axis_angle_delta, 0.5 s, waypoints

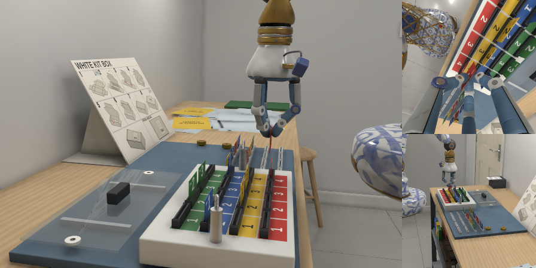R 390 119 159, 0 0 -100, 100 1 0, 0, tips 0 -9 146, 6 3 146, -5 3 146. Base. Camera 360 818 298, 21 -95 -21, -97 -22 2

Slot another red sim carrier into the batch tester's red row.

position: -0.6 4.9 -4.5; rotation: 0.74 0.66 -0.08 0.5; thumb: 0.0 1.0 -0.6; index: -1.3 -0.7 -0.9; middle: 1.4 -0.8 -1.0
base: 0.0 0.0 0.0
